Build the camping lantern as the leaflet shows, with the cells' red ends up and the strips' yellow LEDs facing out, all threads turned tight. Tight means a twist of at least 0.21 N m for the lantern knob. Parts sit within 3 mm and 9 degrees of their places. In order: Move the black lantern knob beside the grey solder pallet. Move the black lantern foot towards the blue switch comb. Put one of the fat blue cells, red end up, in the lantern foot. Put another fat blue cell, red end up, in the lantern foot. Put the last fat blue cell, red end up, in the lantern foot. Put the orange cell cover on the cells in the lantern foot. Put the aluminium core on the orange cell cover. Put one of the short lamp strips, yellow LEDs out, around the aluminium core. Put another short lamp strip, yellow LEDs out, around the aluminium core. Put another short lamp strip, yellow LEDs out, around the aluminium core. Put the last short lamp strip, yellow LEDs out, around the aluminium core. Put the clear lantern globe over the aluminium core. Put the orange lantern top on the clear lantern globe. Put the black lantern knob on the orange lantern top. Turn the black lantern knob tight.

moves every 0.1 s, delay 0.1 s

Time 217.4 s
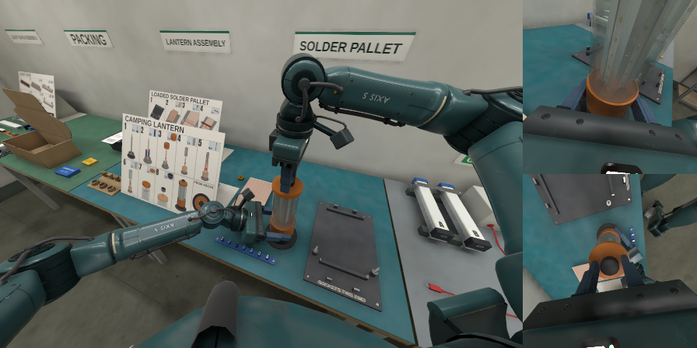C540 R517567323501600500460500408038e590525312 L522608323595531506506500400070e408577279

R500500500
hold
R500500500500500500492
R500500500500513500500
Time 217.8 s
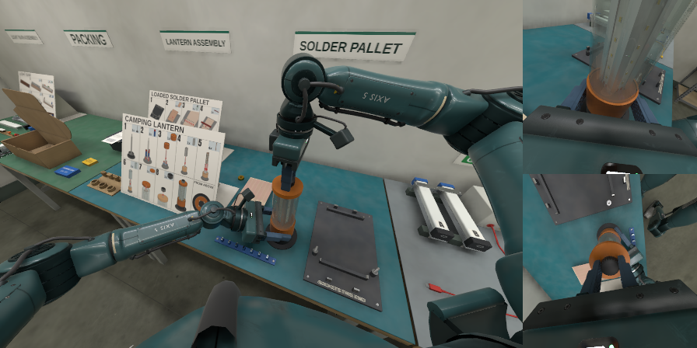C540 R517567323501600500460500408029e590525312 L522608323595531506506500400070e408577279

R500500500500535500500e501493498
R500500500500551500500
R500500500500557500500
R500500500500558499500
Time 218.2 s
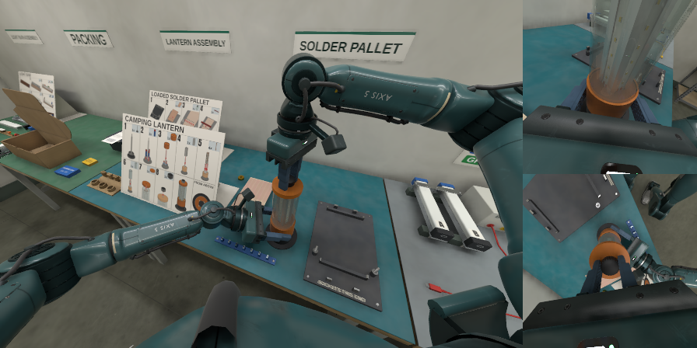C540 R517567323500600500425500433028e591523311 L522608323595531506506500400070e408577279

R500500500500558499500e500492498
R500500500500558499500
R501500500499557499500
R501500500499558499500e500492498
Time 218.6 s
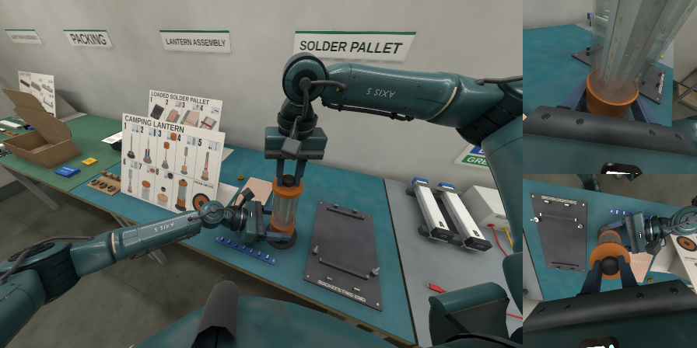C540 R517567323500600500401500512028e591520310 L522608323595531506506500400070e408577279

R501500500499558499500
R501500500499558499500
R501500500499557499500e500491497
R501500500499558499500
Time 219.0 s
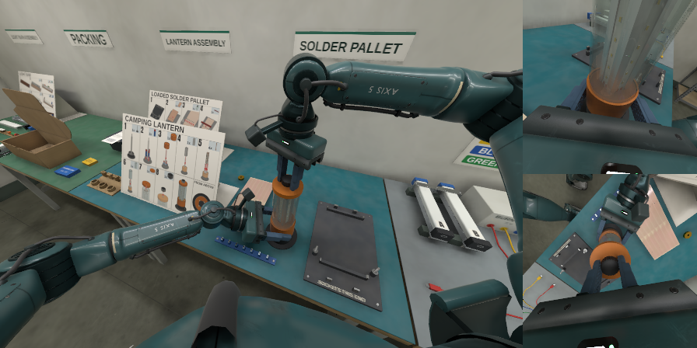C540 R517567323499600500443499582028e592518309 L522608323595531506506500400070e408577279

R501500499499558499500
R501500499498558499500
R501500499498557499500e499489497
R500500499498557499500
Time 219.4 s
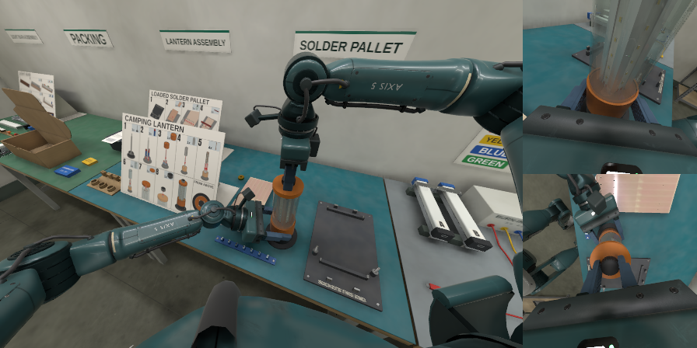C540 R517567323499600501524499597029e592514308 L522608323595532506506500400070e408576279

R500500499498557499500
R500500499499558500500
R500500498499559500500e500490496
R500500498499559500500
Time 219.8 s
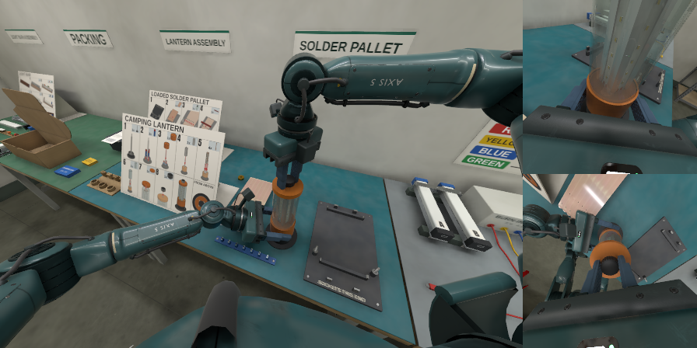C540 R517567323500600501588500548028e591510307 L522608323595531506506500400070e408577279

R500500499499558500500
R500500499499559500500e496489496
R499499500499559500500
R500499500499547500500
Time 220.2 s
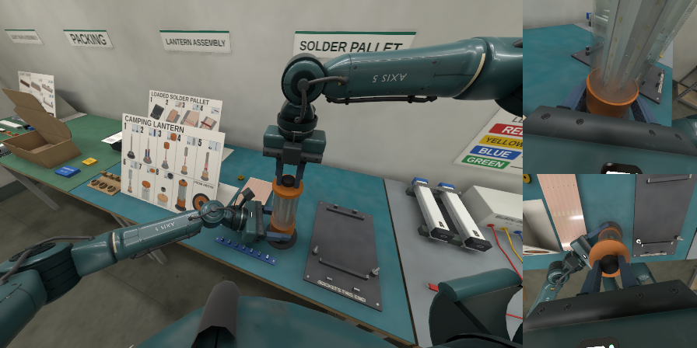C540 R517567323500600501597500477029e591506305 L522608323595531505505500400070e408577279

R500500501500524499500
hold
hold
R501499500
